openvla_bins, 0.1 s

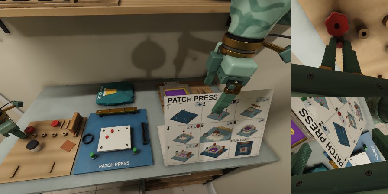R 192 -11 332, 0 71 71, -19 70 -69, 110. L -589 181 551, 0 71 71, 85 37 -37, 13. Base. Camera 552, 0 -71 -71

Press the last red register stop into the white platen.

128 128 128 128 128 128 255 128 128 128 128 128 128 0 128 128 128
